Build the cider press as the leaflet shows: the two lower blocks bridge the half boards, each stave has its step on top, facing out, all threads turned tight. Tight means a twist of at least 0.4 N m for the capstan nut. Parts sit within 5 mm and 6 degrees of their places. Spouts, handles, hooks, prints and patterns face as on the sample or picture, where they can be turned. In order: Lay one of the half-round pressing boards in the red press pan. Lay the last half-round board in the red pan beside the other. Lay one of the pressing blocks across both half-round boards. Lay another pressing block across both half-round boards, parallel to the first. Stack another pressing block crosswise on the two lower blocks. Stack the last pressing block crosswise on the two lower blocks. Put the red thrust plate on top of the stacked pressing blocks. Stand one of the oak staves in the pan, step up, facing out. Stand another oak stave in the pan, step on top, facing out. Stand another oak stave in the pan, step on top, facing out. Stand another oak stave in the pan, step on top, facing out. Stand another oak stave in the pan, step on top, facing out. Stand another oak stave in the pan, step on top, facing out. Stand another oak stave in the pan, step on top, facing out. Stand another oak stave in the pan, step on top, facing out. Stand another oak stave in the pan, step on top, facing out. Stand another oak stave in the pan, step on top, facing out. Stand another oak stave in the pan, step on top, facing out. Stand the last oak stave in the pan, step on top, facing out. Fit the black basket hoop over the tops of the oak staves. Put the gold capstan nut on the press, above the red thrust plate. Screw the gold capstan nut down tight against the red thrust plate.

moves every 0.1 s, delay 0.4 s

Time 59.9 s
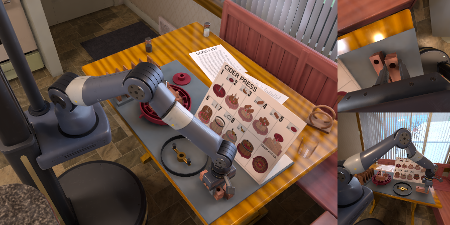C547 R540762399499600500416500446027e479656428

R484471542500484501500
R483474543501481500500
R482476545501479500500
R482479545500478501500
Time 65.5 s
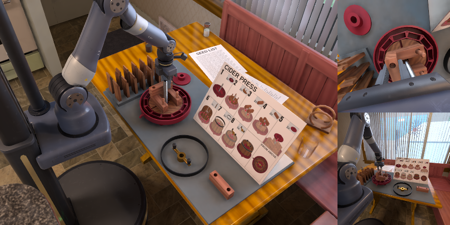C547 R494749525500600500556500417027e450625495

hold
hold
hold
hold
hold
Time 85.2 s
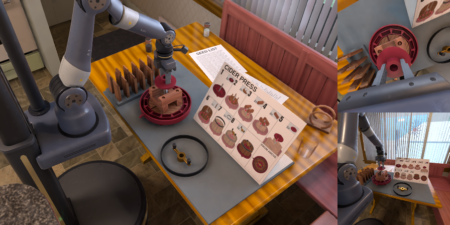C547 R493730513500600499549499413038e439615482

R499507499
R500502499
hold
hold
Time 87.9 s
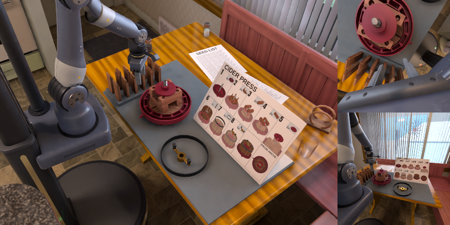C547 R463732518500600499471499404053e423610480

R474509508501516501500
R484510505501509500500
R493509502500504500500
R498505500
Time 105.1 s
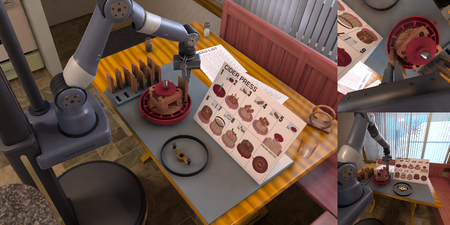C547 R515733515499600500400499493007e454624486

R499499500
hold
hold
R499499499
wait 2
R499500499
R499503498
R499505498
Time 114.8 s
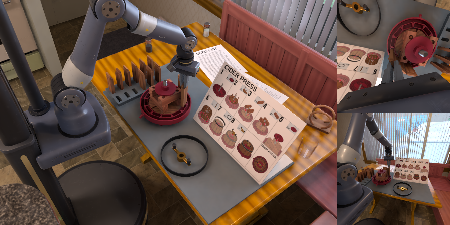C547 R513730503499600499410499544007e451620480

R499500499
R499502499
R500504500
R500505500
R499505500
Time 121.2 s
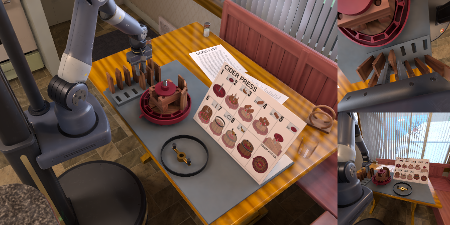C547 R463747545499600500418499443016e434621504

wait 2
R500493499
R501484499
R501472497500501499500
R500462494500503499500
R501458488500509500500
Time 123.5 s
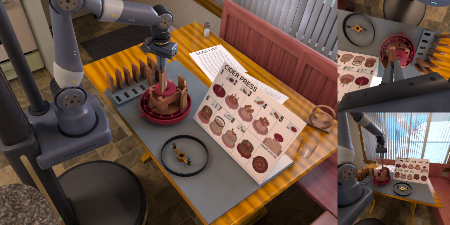C547 R492706500499600500414500550007e422608471

R505538498500513499500
R501527500500507500500
R500516500
R499507500
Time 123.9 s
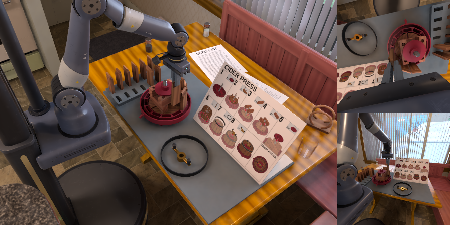C547 R504722495499600499437500578007e438613474

hold
hold
hold
R500501500
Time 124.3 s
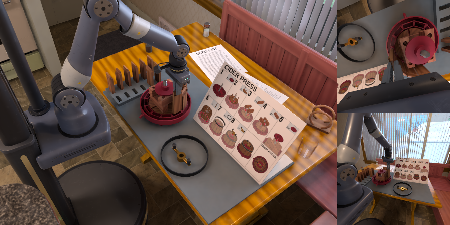C547 R505732495499600499445500583007e446617476

R500503500
R500505500
R500505499
R500505499
R499505499
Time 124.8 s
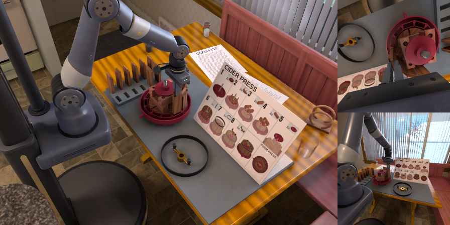C547 R505733495499600499444500583007e447617476

R499505500
R500505500
R500505500
R500505499
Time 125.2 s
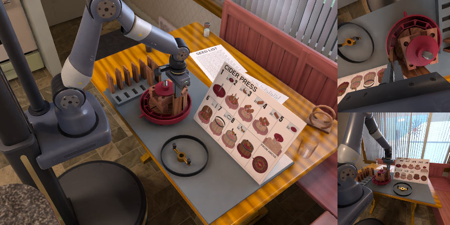C547 R505735495499600499444500583007e448618477

R500505499
R499506499500500499500
R499504500
hold
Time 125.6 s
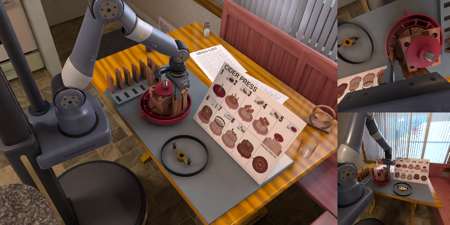C547 R505738495499600499444500583007e450619477

hold
hold
R500500499500500500515
hold
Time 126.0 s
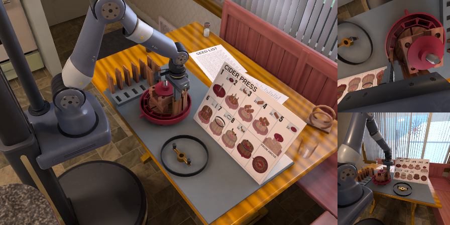C547 R505740495499600499444500583007e451620478

hold
hold
hold
hold
hold
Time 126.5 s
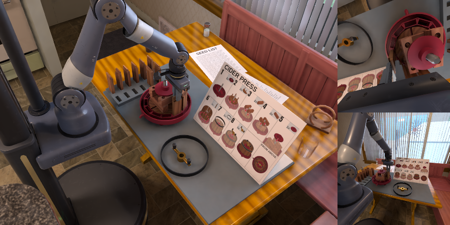C547 R505740495499600499444500583016e451620478

hold
R500492500501499500500
R499485501501497500500
R497479505501493500500
R493478511500487500500
R486479523500478500500
R479483535500470500500
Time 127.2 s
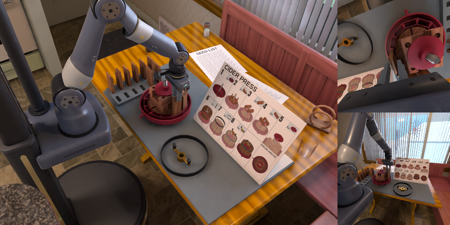C547 R505739495499600499444500583022e450619478

R474490543500465500500
R473497545500464500500
R472501545500464501500
R472503545501464501500
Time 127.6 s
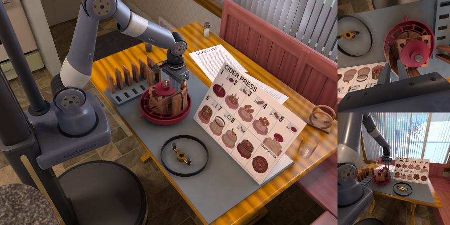C547 R502730501499600500429500570022e443616478

R473505545501464501500
R474507545501464500500
R475510542501466500500
R476512540500468500500
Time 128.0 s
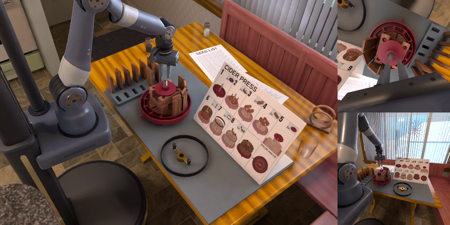C547 R491728520499600499403500523022e438615485

R480514533500475500500
R485516525501482501500
R491515514501490501500
R496511505501496500500
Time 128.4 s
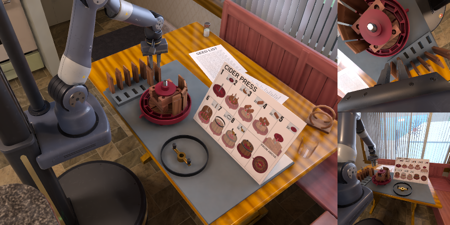C547 R480731539499600499405499470022e436617494

R499506501
hold
hold
hold
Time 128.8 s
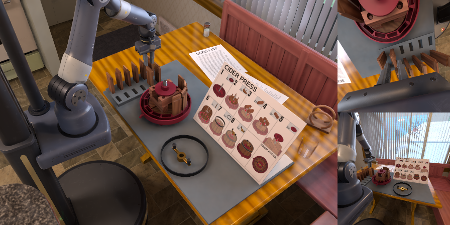C547 R473738551499600499417498444022e436621503

hold
R500505499
R500511499
R500514499
R500513498
R500510498
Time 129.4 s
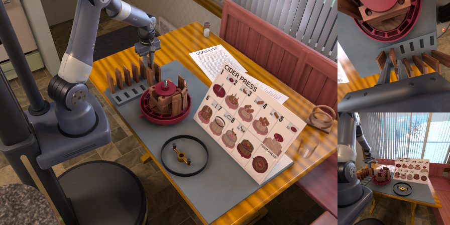C547 R473740552499600499418499443022e437622504

R500506499
hold
hold
R500500499
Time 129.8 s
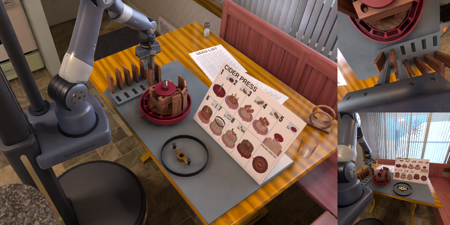C547 R473745552499600499418499443022e439624506

hold
hold
hold
R500499499500500500478
hold
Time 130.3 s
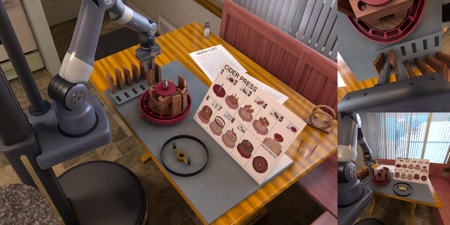C547 R473747552499600499418499443022e439625507

hold
hold
hold
hold
hold
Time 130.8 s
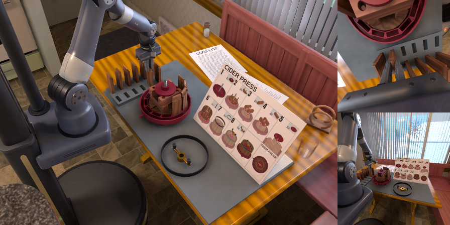C547 R473747552499600499418499443008e439625507

hold
R500492499
R500483499
R500474499500497500500
R500469499500493500500
R500467498500485500500
R500467497500476500500
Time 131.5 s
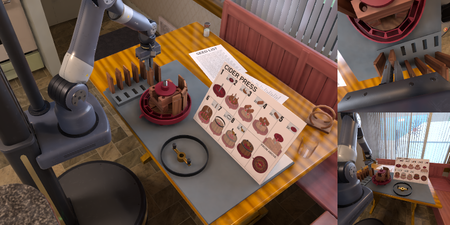C547 R473745552499600499418499443007e439625507

R501468494500468500500
R501469491500463500500
R502470487500461500500
R503472484500462500500
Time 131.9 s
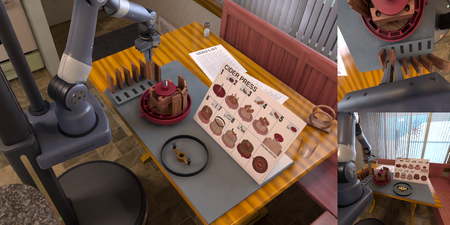C547 R473732551499600499429499430007e435620501

R503474480500461500500
R504476478500461500500
R505479476500461500500
R506481474500461500500
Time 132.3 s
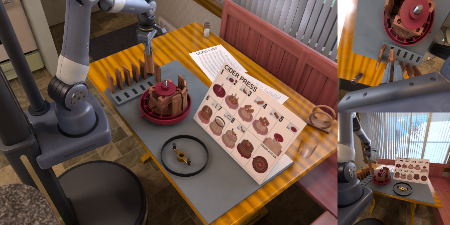C547 R474719547500600499476499403007e430615494

R506484472499461500500
R507487471499462500500
R508489470500461500500
R509492470500461500500
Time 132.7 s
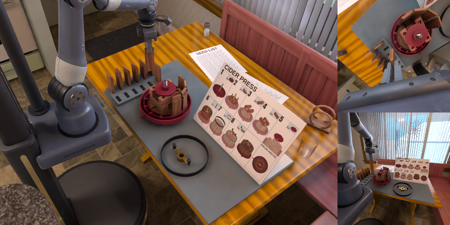C547 R476709538500600500534500406007e425611485

R510495470500461500500
R511497470500461500500
R511499470500461499500
R512501470499461499500
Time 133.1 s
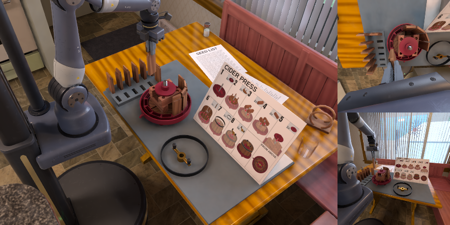C547 R479704525499600500580500440007e422609477

R512503470499461500500
R513505470500460500500
R514506471500461500500
R514508473500461500500
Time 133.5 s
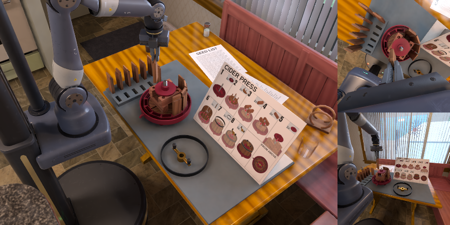C547 R484703512500600500600500495007e420608472

R514512474500461500500
R512515477500462499500
R508520485500463499500
R504524492500465500500
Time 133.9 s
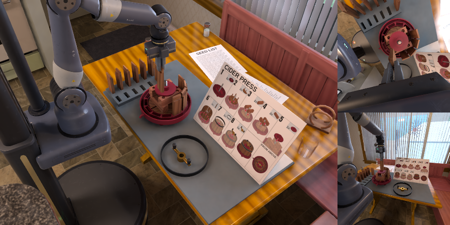C547 R489705500499600500586501551007e421608470

R502527497500466500500
R500530499500466499500
R499531499500471499500
R500530499500479500500
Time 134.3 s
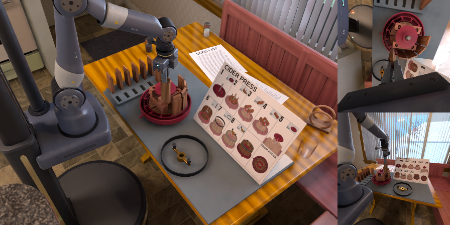C547 R494713492499600500545500589007e426609470

R500524500500488500500
R499515500
R499507499500499500500
hold
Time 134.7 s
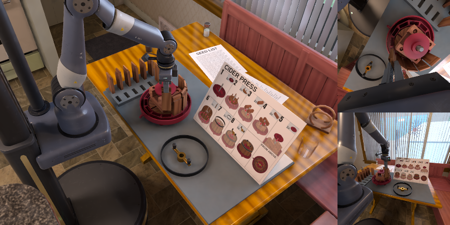C547 R494726491499600500501500600007e433611472

R500499500
hold
hold
hold
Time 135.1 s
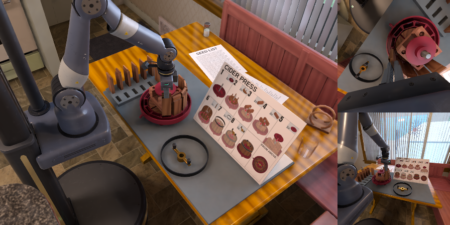C547 R494733491499600500493500600007e439613474

R500501500
R500503500
R500505500
R500505500
R500505499
R499505499
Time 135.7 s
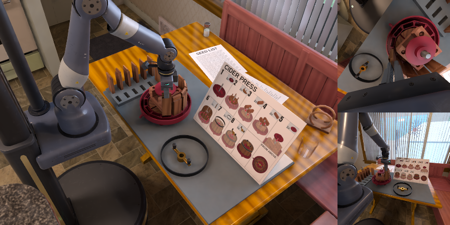C547 R494733491499600500493500600007e439613474

R499505499
R500505500
R500505500
R500505500
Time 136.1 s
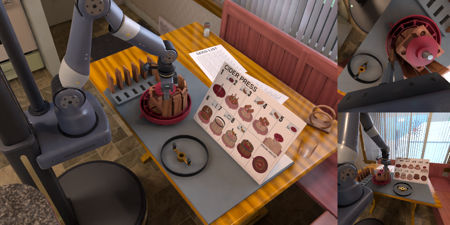C547 R494735491499600500493500600007e441614474

R499505499
R499506499
R500504499
hold
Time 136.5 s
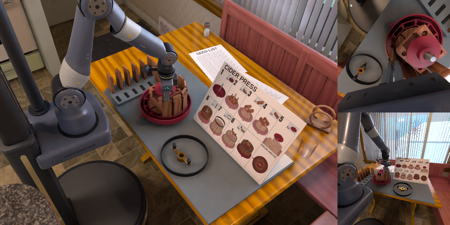C547 R494738491499600500493500600007e442615475

hold
R499500500500500500515
hold
hold
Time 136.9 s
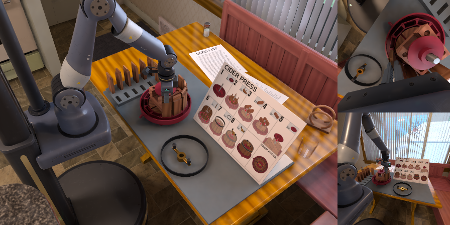C547 R494740491499600500493500600007e444616475

hold
hold
hold
R500492499
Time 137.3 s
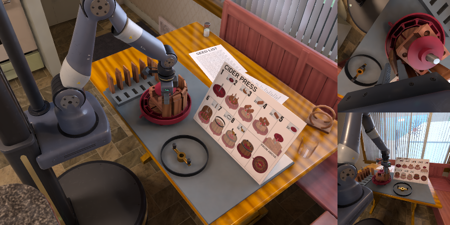C547 R494740491499600500493500600022e444616475

R500485501500501499500
R498477508500504499500
R496473518500509500500
R495476532500515500500
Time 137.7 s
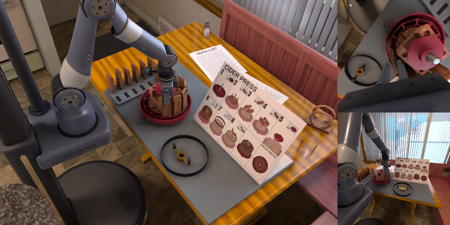C547 R494740491499600500493500600022e444616475

R492483542500520500500
R491491549500523500500
R491498551500523500500
R490502553501523500500
